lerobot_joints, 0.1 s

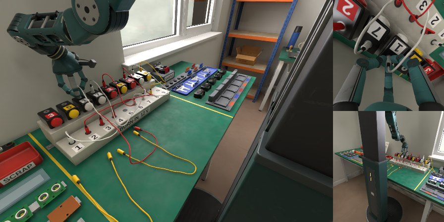R joints -18 36 49 -40 -92 -80, 554 84 143, 0 0 -100, -16 99 0, 6, tips 0 -13 152, 11 6 152, -8 4 150. Torso joints 830. Base. Camera -44 304 442, 48 -66 -58, -80 -59 2
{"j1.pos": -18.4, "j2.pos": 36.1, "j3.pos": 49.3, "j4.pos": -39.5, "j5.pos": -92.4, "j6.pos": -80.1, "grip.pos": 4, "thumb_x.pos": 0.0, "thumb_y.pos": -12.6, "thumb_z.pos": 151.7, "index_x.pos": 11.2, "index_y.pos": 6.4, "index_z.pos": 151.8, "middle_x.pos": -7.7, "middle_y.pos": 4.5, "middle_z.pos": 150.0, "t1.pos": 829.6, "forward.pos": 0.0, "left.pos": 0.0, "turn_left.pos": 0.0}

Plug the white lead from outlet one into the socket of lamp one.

{"j1.pos": -18.4, "j2.pos": 36.2, "j3.pos": 49.1, "j4.pos": -39.5, "j5.pos": -92.2, "j6.pos": -79.9, "grip.pos": 6, "thumb_x.pos": 0.0, "thumb_y.pos": -14.0, "thumb_z.pos": 151.9, "index_x.pos": 12.6, "index_y.pos": 7.7, "index_z.pos": 152.0, "middle_x.pos": -9.0, "middle_y.pos": 5.6, "middle_z.pos": 150.2, "t1.pos": 829.6, "forward.pos": -0.1, "left.pos": 0.0, "turn_left.pos": 0.0}
